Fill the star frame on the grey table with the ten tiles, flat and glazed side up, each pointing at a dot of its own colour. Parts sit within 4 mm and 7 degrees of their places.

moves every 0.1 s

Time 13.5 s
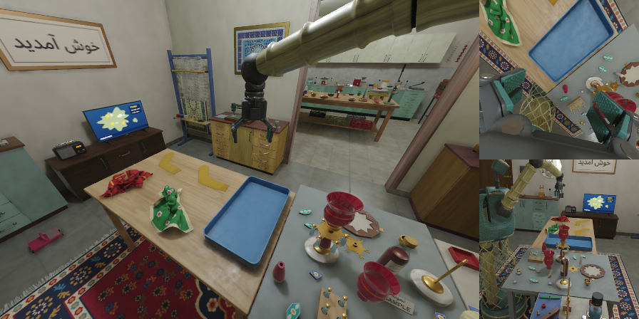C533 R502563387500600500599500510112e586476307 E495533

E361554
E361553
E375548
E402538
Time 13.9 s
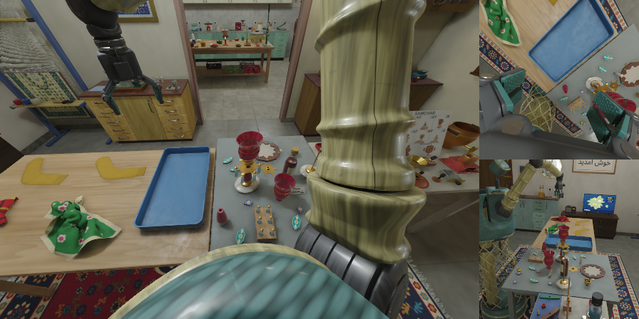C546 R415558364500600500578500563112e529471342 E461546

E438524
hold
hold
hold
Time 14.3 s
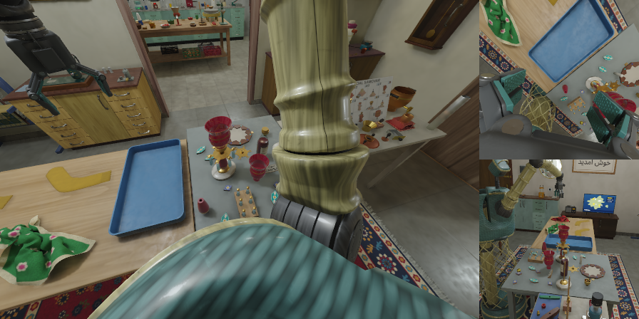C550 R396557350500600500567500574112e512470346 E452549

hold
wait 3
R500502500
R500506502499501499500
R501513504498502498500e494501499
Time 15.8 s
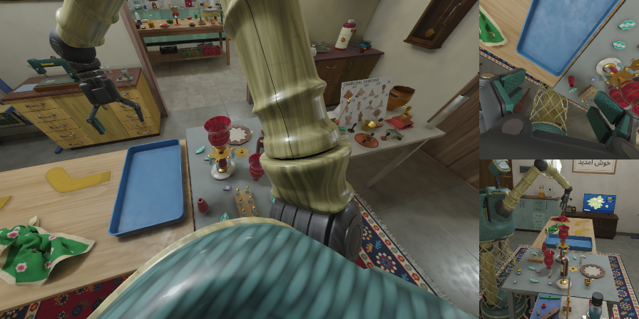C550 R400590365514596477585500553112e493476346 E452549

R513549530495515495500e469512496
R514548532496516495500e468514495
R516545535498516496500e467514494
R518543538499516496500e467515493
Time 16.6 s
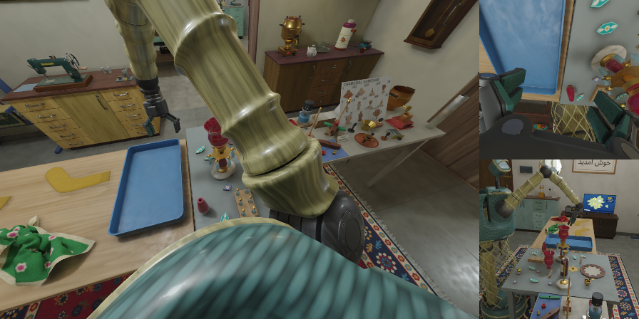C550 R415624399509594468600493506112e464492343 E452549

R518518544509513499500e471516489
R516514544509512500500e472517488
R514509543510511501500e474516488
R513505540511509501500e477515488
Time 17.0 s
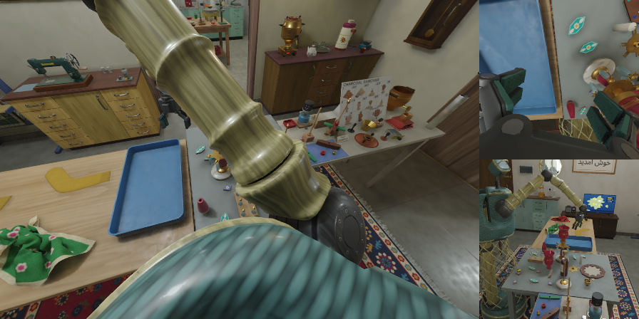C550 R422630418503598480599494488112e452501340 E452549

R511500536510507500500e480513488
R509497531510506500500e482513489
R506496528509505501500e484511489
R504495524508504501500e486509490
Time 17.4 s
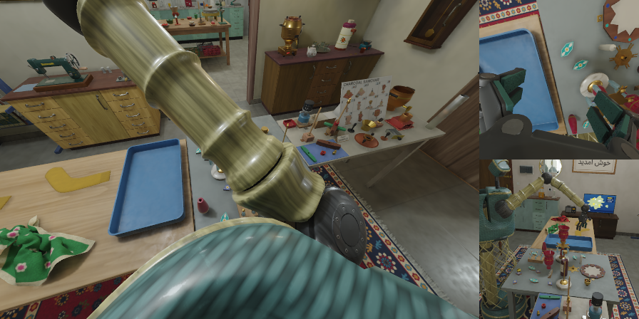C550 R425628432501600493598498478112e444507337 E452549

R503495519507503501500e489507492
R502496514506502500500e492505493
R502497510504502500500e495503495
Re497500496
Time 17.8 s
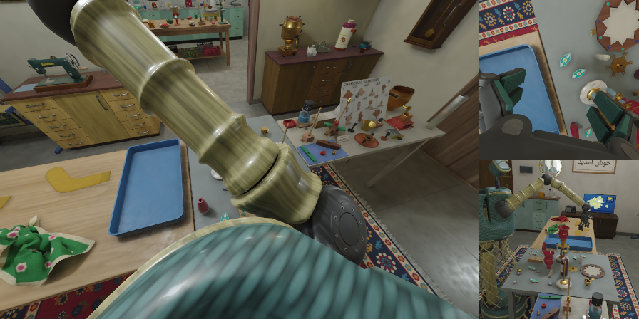C550 R426626438500600500597500475112e441510335 E452549

R501500501501500500500
hold
hold
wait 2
R499501499
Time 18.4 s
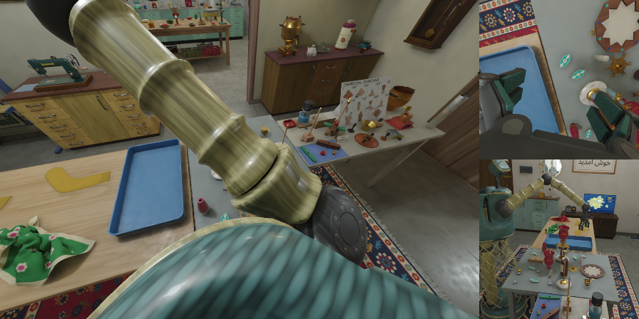C550 R426626438500600500597500475112e440510334 E452549

R499502499
hold
hold
hold
R502506499500501500460
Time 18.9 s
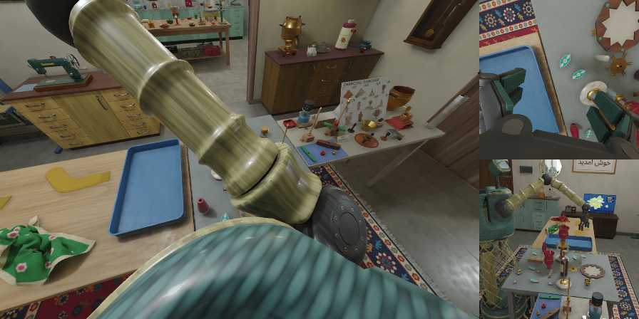C550 R426626438500600500597500475112e440511334 E452549

R504513498500502500460
R506523498500505500460
R508532498500508500460
R512541495500511500479e494516506
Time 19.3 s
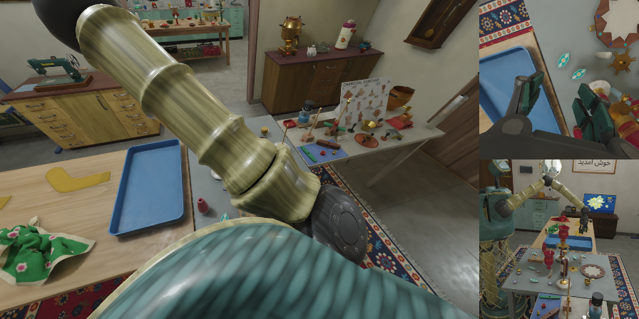C550 R429635437500600500595500468060e439514337 E452549

R515545493500514500500e492519505
R517546490500516500500e493518505
R518546488500517500500e494517506
R519546487500517500500e495517506
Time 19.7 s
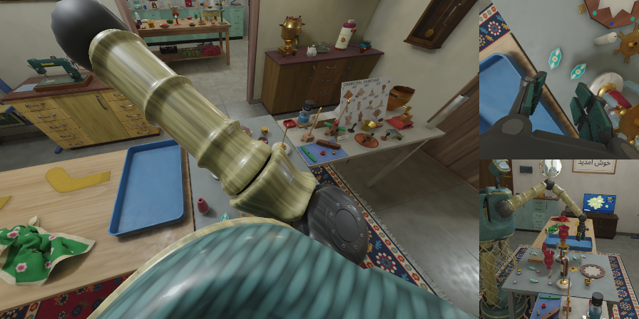C550 R436655433500600499585500447055e436523340 E452549

R519545488501518500500e495518506
R518546488501517500500e496520508
R518546488500516500500e497521510
R516544489500514500500
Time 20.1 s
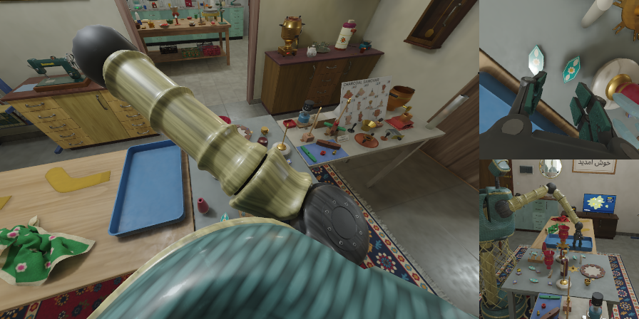C550 R444675428500600500568500427055e434533345 E452549

R514540491500512500500
R510532493500508500500
R507523496500504500500
R504515497
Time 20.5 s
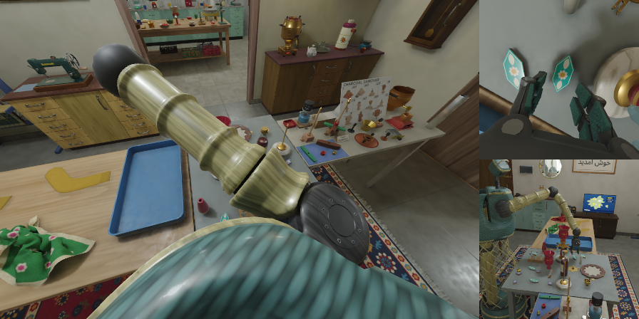C550 R448689425500600499558499419055e435541349 E452549

R501508499
R499504500
hold
hold
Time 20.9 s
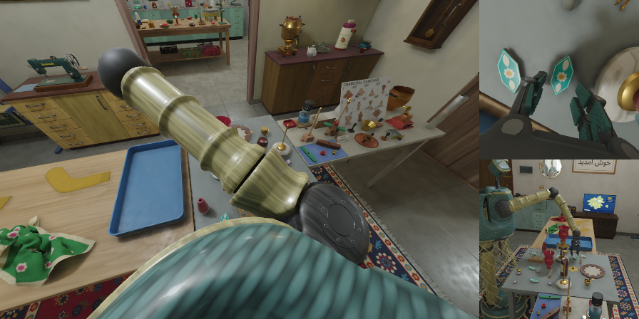C550 R449691425500600499558500419055e435542350 E452549

hold
R501509500e498504499
R501517500501500500500
R501517500
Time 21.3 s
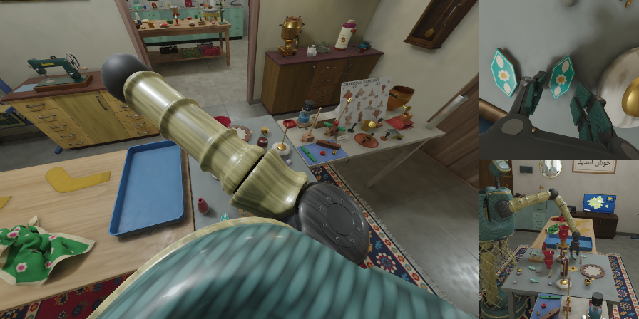C550 R449696425500600500558500419055e435545351 E452549

R500511501
hold
R500502499
hold
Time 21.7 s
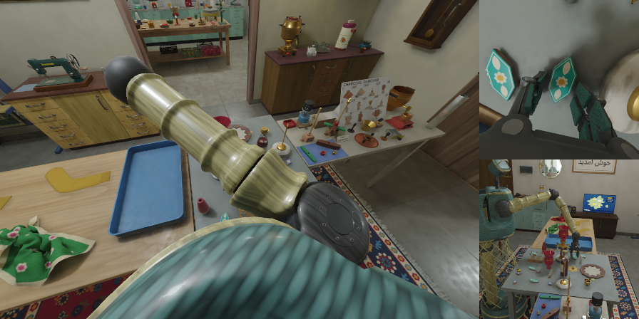C550 R449698425500600500558500419055e435547352 E452549

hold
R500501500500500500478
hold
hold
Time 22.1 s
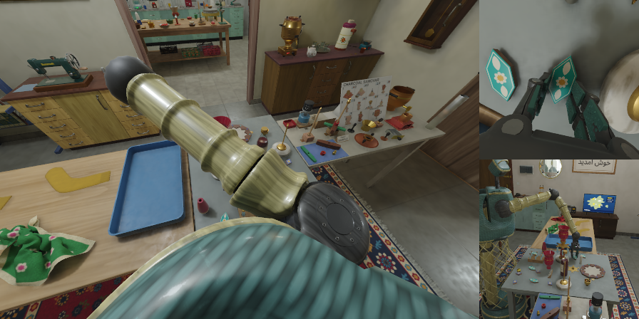C550 R449698425500600500558500419040e435547352 E452549

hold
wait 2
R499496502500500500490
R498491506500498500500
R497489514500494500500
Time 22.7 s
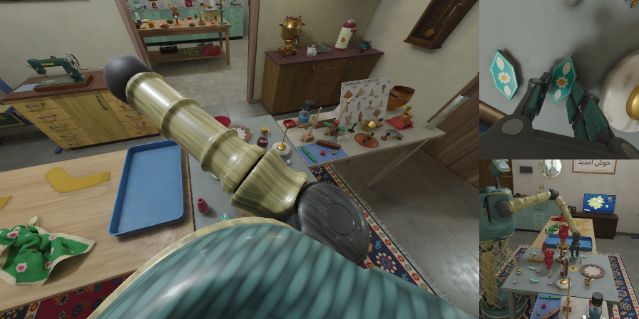C550 R449696426500600500559500420040e435546352 E452549

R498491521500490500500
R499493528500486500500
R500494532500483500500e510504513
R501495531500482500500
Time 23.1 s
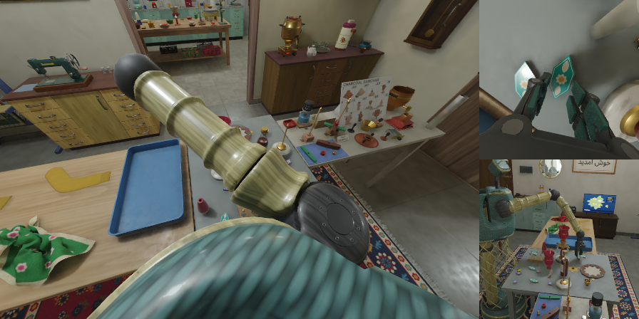C550 R448692438500600500574500433040e439547357 E452549

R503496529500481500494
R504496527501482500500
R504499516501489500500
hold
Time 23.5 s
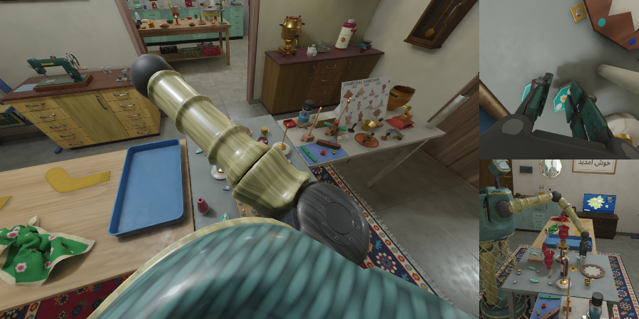C550 R449690448500600500588500452034e444549363 E452549

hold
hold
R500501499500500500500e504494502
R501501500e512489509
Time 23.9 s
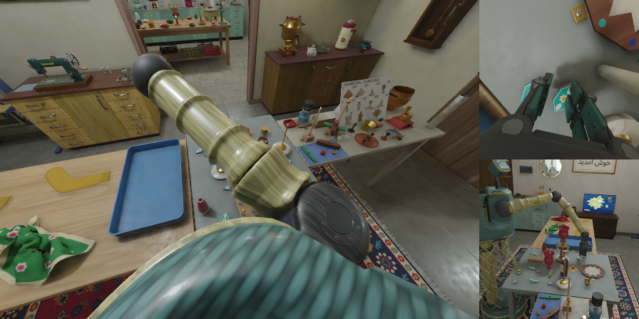C550 R450690448500600500588500453034e445549364 E452549

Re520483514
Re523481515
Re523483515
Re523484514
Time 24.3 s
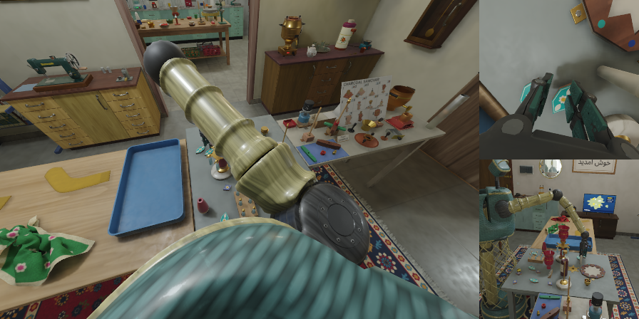C550 R450690448500600500588500453034e454543370 E452549

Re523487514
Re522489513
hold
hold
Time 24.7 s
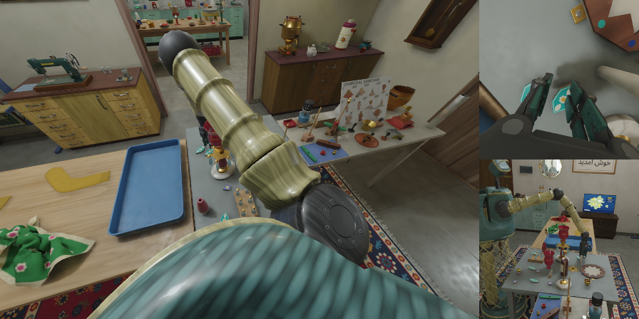C550 R450690448500600500588500453034e462539375 E452549

hold
R500497498500502500521
R502494496500504500500
R504493493500507500500
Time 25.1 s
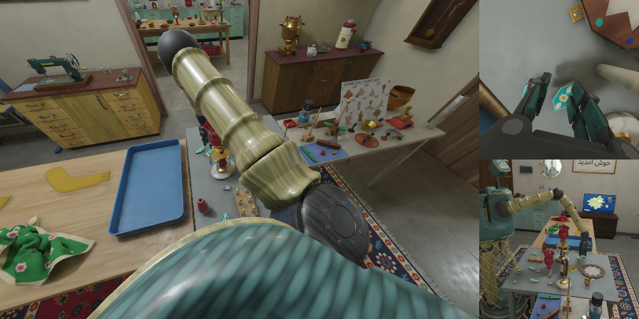C550 R450689448500600500587500450050e462538374 E452549

R506496490500510500500
R506502489500512500500
R506507489500513500500
R505511493500510500500
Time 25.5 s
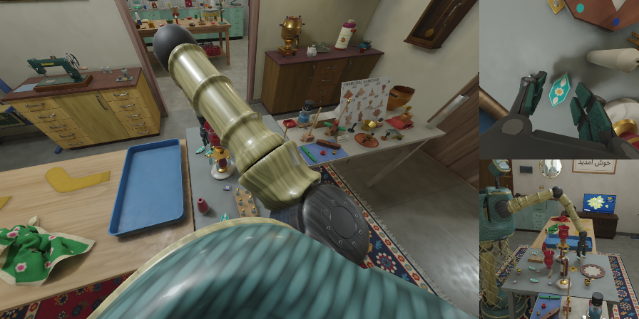C550 R452689444500600500577500436055e460536373 E452549

R504512496500506500500
R502511498500503500500
R500508499
R499505500
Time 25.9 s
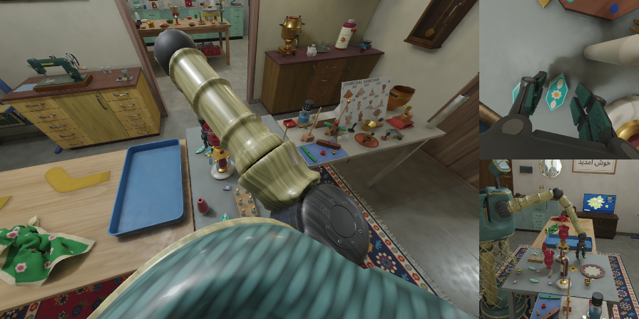C550 R453693442500600500573500431055e460539373 E452549

hold
hold
hold
R501505499
R501510499
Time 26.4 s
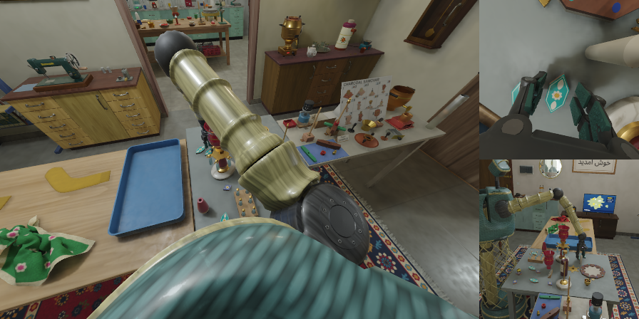C550 R453694443500600500573500432055e460540374 E452549

R500510499
R499507500
hold
hold
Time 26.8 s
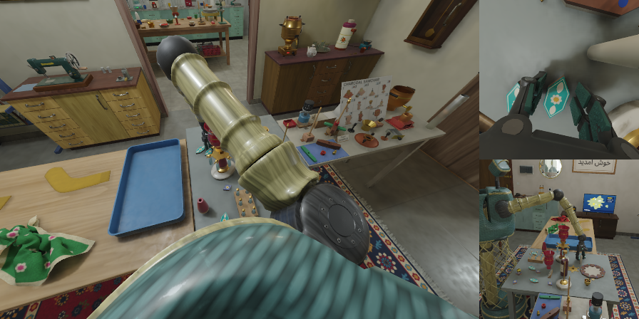C550 R454697442500600500573500432055e460542375 E452549

hold
hold
R500501500500500500478
hold
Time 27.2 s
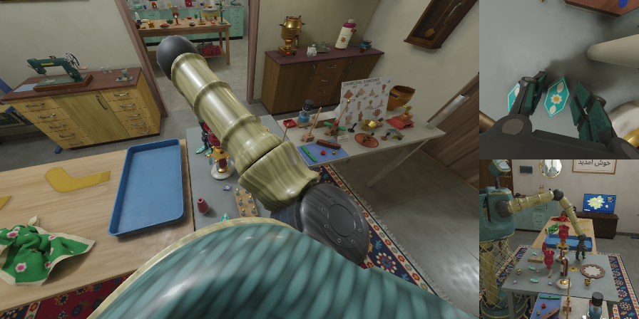C550 R454697442500600500573500432055e460542375 E452549

hold
hold
hold
hold
R499495500500500500490
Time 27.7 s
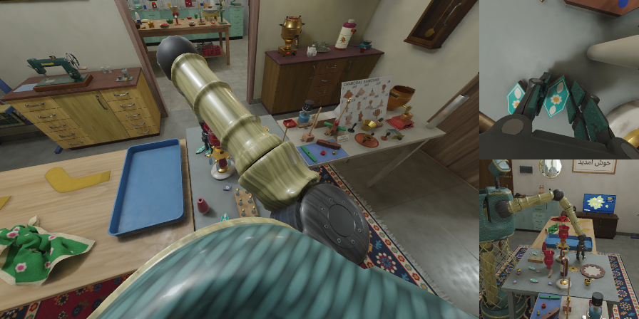C550 R454697443500600500573500432040e460542375 E452549

R499489501500499500500
R497487507500495500500
R495488513500490500500
R495490520500486500500
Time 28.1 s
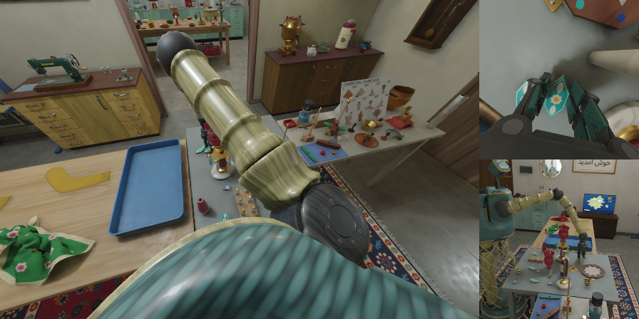C550 R452692446500600500578500437040e461539375 E452549

R496493524500484500500
R500495525500482500500
R504497525500482501500
R506497523501482501500
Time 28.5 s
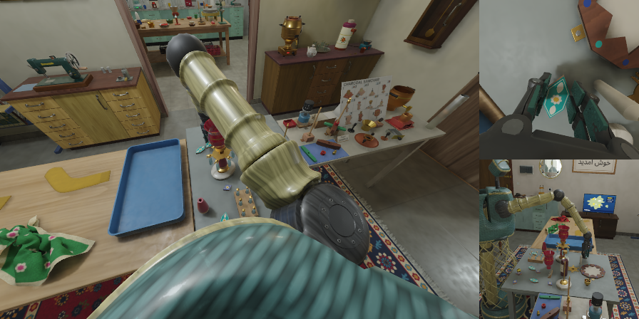C550 R452689456500600500591500460040e467542379 E452549

R509498522501481500500
R510499520500481500500
R511500519500481500500
R512500518501482500500
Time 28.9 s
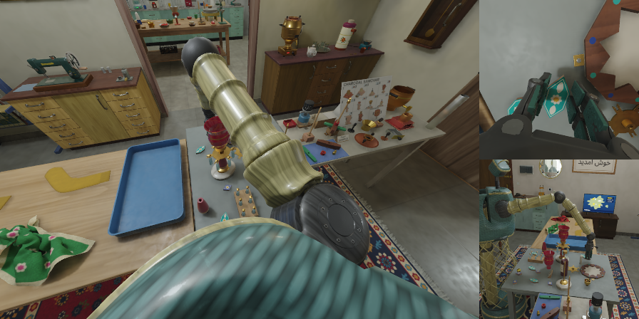C550 R456689466500600500599500487040e474545385 E452549

R513500517500482500500
R513500516500481500500
R514500516500481500500
R514500516501481500500
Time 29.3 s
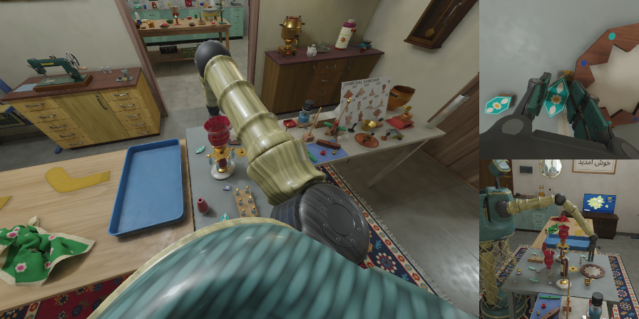C550 R462688473500600500599500516040e483548390 E452549

R515500515501482500500
R515500515500482500500
R516500516500481500500
R516501517500481500500
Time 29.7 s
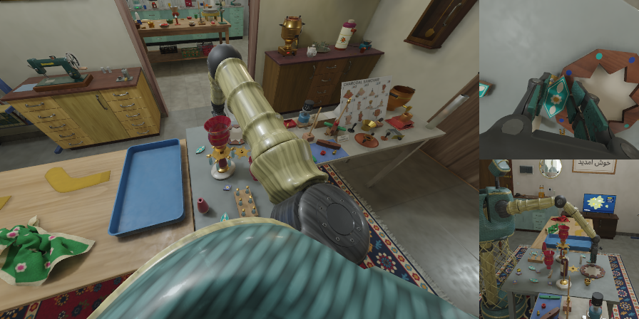C550 R469688480500600500590500543040e491551394 E452549

R516501517500482500500
R518501518500482500500
R518501519501482500500
R517502520501483500500
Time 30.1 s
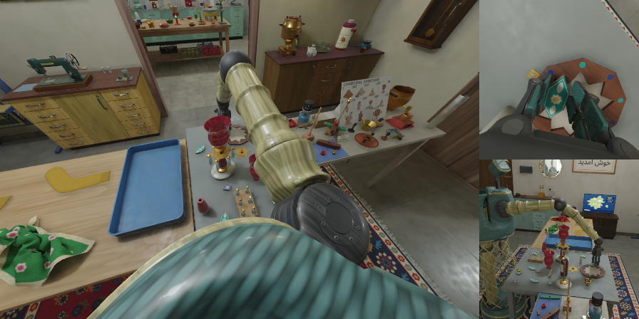C550 R476689489500600500575500566040e500557398 E452549

R515503518500486500500
R512504516500490500500
R508505512500493500500
R504506506
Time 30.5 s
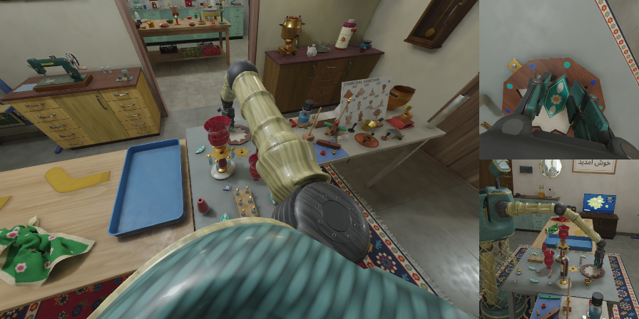C550 R482690496500600500563500578040e505565400 E452549

R501506501
R499503499501500500500
R499501499
hold
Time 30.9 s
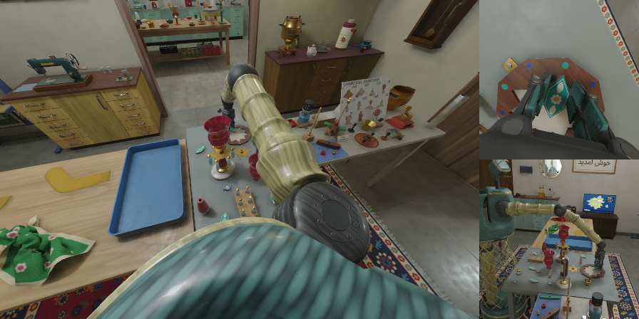C550 R482692496500600500562500578040e505567400 E452549

hold
hold
R498500500
R498501499500499500500
R499503498
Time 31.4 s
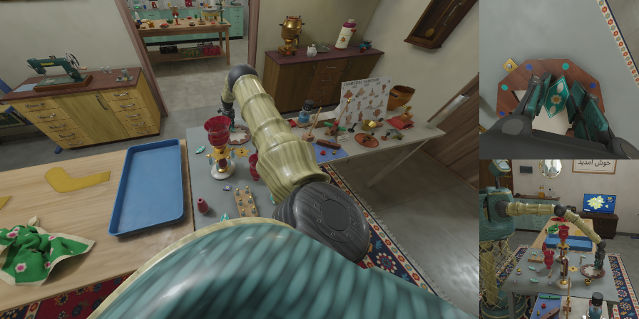C550 R482693496500600500561500579040e505567400 E452549

R500505498
R500506499
R500506500
R500506499
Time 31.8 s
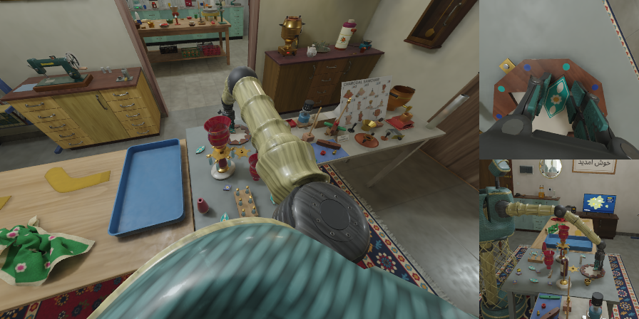C550 R482695496500600500561500579040e505569400 E452549

R499504499
R500500499
hold
hold
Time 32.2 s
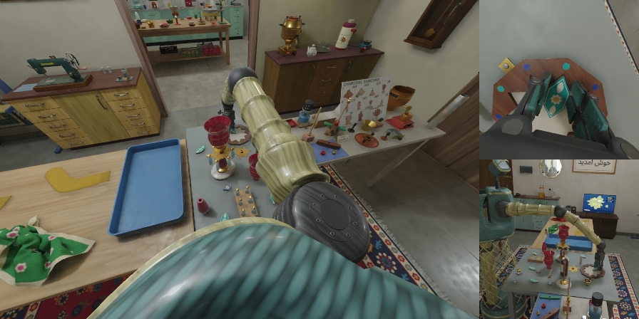C550 R482695496500600500561500579040e505569400 E452549

R499500499
hold
hold
R499500499500500500515
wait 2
